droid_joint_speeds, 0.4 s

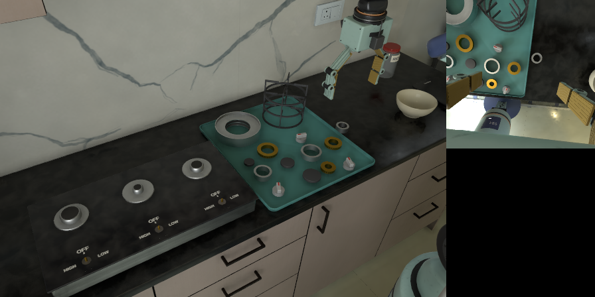R joints 16 15 113 0 52 -14, 616 -174 1078, 1 0 -100, -3 -100 0, 176. Torso joints 21. Camera -103 714 1737, 66 -37 -65, -50 -87 -1

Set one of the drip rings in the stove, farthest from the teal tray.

[-0.35, 0.07, 0.05, -0.01, -0.18, 0.56, 0.00, 0.000]
